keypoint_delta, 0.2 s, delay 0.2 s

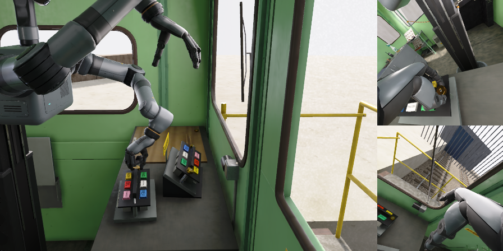R -37 121 948, 0 100 0, 100 0 -6, 96, tips 17 -13 122, 29 106 123, 6 107 125, -18 107 121. L -199 558 1159, -1 100 0, 87 0 50, 7, tips 14 -30 123, 25 -63 123, 6 -44 72, -13 -40 64. Base. Camera 639, 0 31 95, 100 -1 0

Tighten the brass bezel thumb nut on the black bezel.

R499500499500500500500499500 L497498499496500479505500519t507471489i498526488m500500495r500500496 B500500500
